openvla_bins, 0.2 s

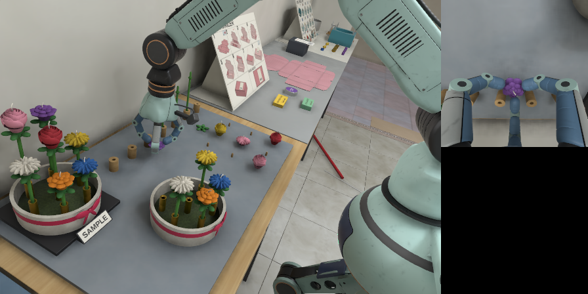R -164 -4 794, -19 81 55, -80 19 -56, 32, tips 0 -26 133, 19 11 132, -21 13 132. Base. Camera 512, 18 -81 -55

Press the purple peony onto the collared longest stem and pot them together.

134 98 115 128 128 128 31 128 128 128 128 128 128 128 128 128 128 128 128
